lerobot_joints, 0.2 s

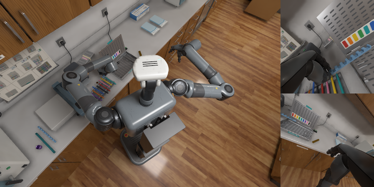R joints -62 62 61 136 83 -60 8, 346 -496 247, 0 0 -100, 100 0 0, 96, tips 17 -13 122, 29 106 123, 6 107 125, -18 107 121. L joints 88 35 -98 86 -125 78 -70, 583 55 82, 3 7 -100, -85 -52 -6, 1, tips 16 -39 123, 24 -57 125, 6 -57 124, -13 -42 57. Torso joints 756. Base. Camera -150 187 1121, 36 -26 -90, -52 -85 4
{"right_j1.pos": -61.7, "right_j2.pos": 61.9, "right_j3.pos": 60.7, "right_j4.pos": 136.2, "right_j5.pos": 82.7, "right_j6.pos": -60.0, "right_j7.pos": 7.9, "right_grip.pos": 100, "right_thumb_x.pos": 16.8, "right_thumb_y.pos": -12.7, "right_thumb_z.pos": 121.9, "right_index_x.pos": 29.1, "right_index_y.pos": 106.0, "right_index_z.pos": 123.5, "right_middle_x.pos": 5.6, "right_middle_y.pos": 107.0, "right_middle_z.pos": 124.6, "right_ring_x.pos": -18.0, "right_ring_y.pos": 106.8, "right_ring_z.pos": 121.1, "left_j1.pos": 88.3, "left_j2.pos": 35.2, "left_j3.pos": -97.8, "left_j4.pos": 85.8, "left_j5.pos": -124.9, "left_j6.pos": 78.0, "left_j7.pos": -70.5, "left_grip.pos": 1, "left_thumb_x.pos": 16.4, "left_thumb_y.pos": -39.2, "left_thumb_z.pos": 122.7, "left_index_x.pos": 24.4, "left_index_y.pos": -56.7, "left_index_z.pos": 124.7, "left_middle_x.pos": 5.6, "left_middle_y.pos": -57.0, "left_middle_z.pos": 123.8, "left_ring_x.pos": -13.5, "left_ring_y.pos": -42.1, "left_ring_z.pos": 57.2, "t1.pos": 756.4, "forward.pos": 0.0, "left.pos": 0.0, "turn_left.pos": 0.0}

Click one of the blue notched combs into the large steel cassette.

{"right_j1.pos": -61.6, "right_j2.pos": 62.0, "right_j3.pos": 60.6, "right_j4.pos": 136.1, "right_j5.pos": 82.8, "right_j6.pos": -60.0, "right_j7.pos": 7.9, "right_grip.pos": 100, "right_thumb_x.pos": 16.8, "right_thumb_y.pos": -12.7, "right_thumb_z.pos": 121.9, "right_index_x.pos": 29.1, "right_index_y.pos": 105.9, "right_index_z.pos": 123.5, "right_middle_x.pos": 5.6, "right_middle_y.pos": 107.0, "right_middle_z.pos": 124.6, "right_ring_x.pos": -18.0, "right_ring_y.pos": 106.8, "right_ring_z.pos": 121.1, "left_j1.pos": 87.5, "left_j2.pos": 28.0, "left_j3.pos": -96.4, "left_j4.pos": 76.5, "left_j5.pos": -124.8, "left_j6.pos": 74.7, "left_j7.pos": -75.4, "left_grip.pos": 0, "left_thumb_x.pos": 20.7, "left_thumb_y.pos": -67.1, "left_thumb_z.pos": 109.1, "left_index_x.pos": 23.4, "left_index_y.pos": -41.0, "left_index_z.pos": 118.3, "left_middle_x.pos": 5.6, "left_middle_y.pos": -43.7, "left_middle_z.pos": 116.7, "left_ring_x.pos": -13.2, "left_ring_y.pos": -41.3, "left_ring_z.pos": 57.6, "t1.pos": 756.4, "forward.pos": 0.0, "left.pos": 0.0, "turn_left.pos": 0.0}
